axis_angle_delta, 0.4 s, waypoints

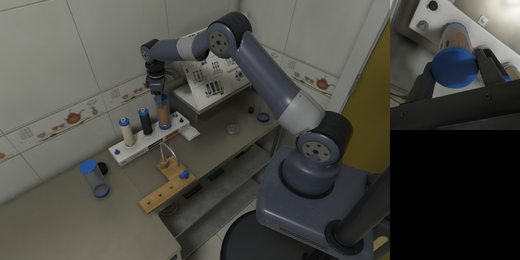R 669 -115 964, 1 -1 -100, -46 89 -1, 57. Base. Camera 141 544 1614, 35 -62 -71, -89 -46 -3

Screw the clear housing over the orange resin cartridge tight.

position: 0.0 0.0 0.1; rotation: 0.01 -0.01 -1.00 50.8; gripper: 5.2
base: -0.1 0.0 0.0
